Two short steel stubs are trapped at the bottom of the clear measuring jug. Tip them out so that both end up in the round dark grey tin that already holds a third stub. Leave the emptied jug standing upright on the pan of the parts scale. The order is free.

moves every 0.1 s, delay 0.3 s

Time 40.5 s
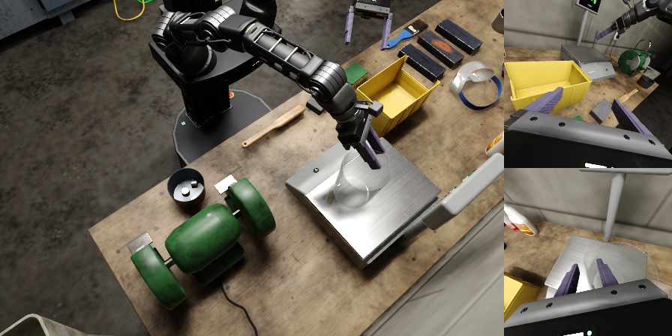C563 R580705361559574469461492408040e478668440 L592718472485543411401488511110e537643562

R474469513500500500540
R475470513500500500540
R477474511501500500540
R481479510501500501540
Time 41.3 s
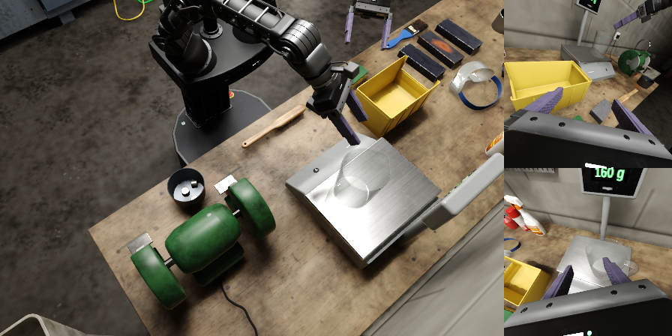C563 R563683370560574468461492408076e463651449 L592718472485543411401488511110e537643562

hold
hold
hold
hold
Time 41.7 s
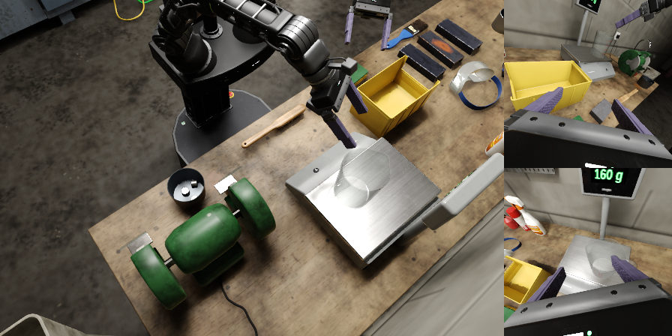C563 R563683370560574468461492408110e463651449 L592718472485543411401488511110e537643562

hold
hold
hold
hold
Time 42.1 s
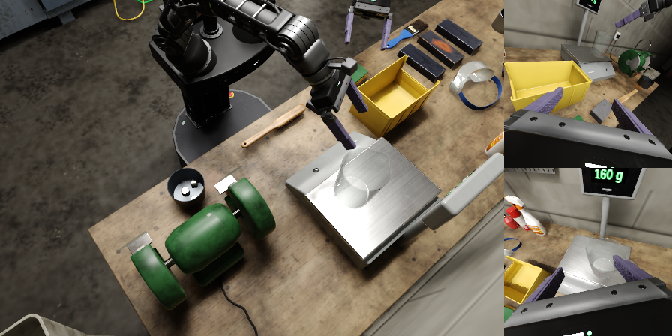C563 R563683370560574468461492408110e463651449 L592718472485543411401488511110e537643562

hold
hold
hold
hold
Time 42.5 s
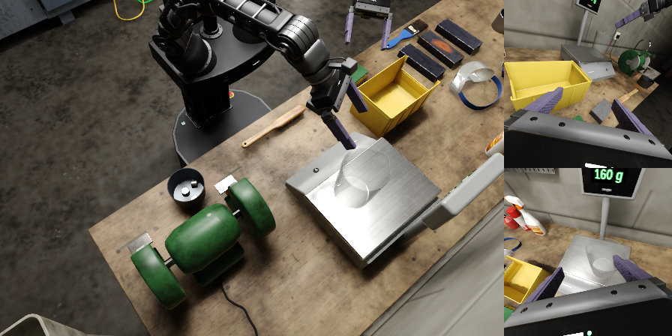C563 R563683370560574468461492408110e463651449 L592718472485543411401488511110e537643562

done
